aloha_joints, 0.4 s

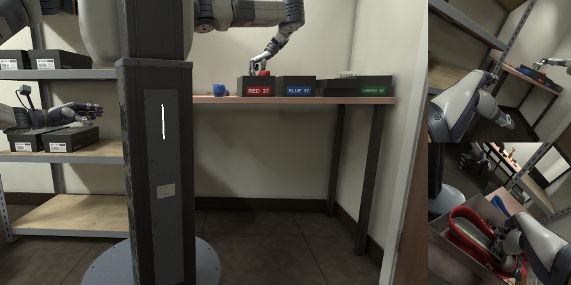R joints 73 106 -81 73 138 -94 -103, 280 -631 911, 2 8 -100, 36 93 9, 0, tips 15 40 123, 24 53 125, 6 53 125, -10 42 57, -22 41 51. L joints -37 37 -4 115 131 -57 -46, 237 122 764, -30 -93 -23, -87 36 -34, 96, tips 15 12 123, 21 -106 124, 4 -106 125, -13 -107 122, -28 -104 102. Torso joints 603. Base. Camera -727 171 854, 85 -47 -21, -49 -87 0
[-0.643, 0.653, -0.068, 2.012, 2.282, -0.991, -0.801, 1.00, 0.015, 0.012, 0.123, 0.021, -0.106, 0.124, 0.004, -0.106, 0.125, -0.013, -0.107, 0.122, -0.028, -0.104, 0.102, 1.269, 1.856, -1.419, 1.270, 2.404, -1.638, -1.798, 0.00, 0.015, 0.040, 0.123, 0.024, 0.053, 0.125, 0.006, 0.053, 0.125, -0.010, 0.042, 0.057, -0.022, 0.041, 0.051, 0.603, 0.000, 0.000, 0.000]

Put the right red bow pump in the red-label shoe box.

[-0.643, 0.652, -0.068, 2.011, 2.283, -0.992, -0.801, 1.00, 0.015, 0.012, 0.123, 0.021, -0.106, 0.124, 0.004, -0.106, 0.125, -0.013, -0.107, 0.122, -0.028, -0.104, 0.102, 1.249, 1.836, -1.536, 1.256, 2.443, -1.546, -1.890, 0.00, 0.021, 0.079, 0.099, 0.018, 0.033, 0.114, 0.005, 0.033, 0.112, -0.011, 0.042, 0.056, -0.021, 0.041, 0.051, 0.603, 0.000, 0.000, 0.000]
